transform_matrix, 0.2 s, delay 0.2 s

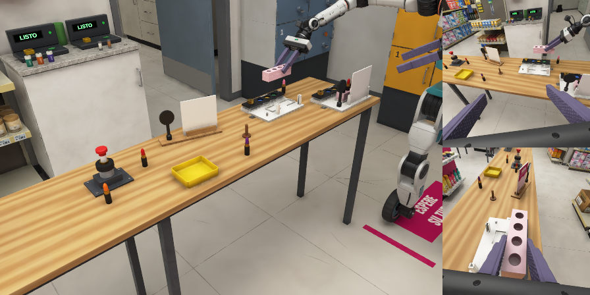R 543 -626 965, 78 0 -63, 0 -100 0, 40. L 574 -57 1130, 32 -80 -50, -93 -37 0, 128. Base. Camera 1783 491 1531, -53 -68 -51, -77 63 -4
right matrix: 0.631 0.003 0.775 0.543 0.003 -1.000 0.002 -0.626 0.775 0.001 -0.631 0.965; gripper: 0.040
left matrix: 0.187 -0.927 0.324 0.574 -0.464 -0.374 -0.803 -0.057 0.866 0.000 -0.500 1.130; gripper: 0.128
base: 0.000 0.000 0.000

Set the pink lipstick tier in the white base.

right matrix: 0.631 0.012 0.776 0.569 0.007 -1.000 0.010 -0.579 0.776 0.000 -0.631 0.896; gripper: 0.031
left matrix: 0.187 -0.927 0.324 0.574 -0.463 -0.374 -0.803 -0.057 0.866 0.000 -0.500 1.130
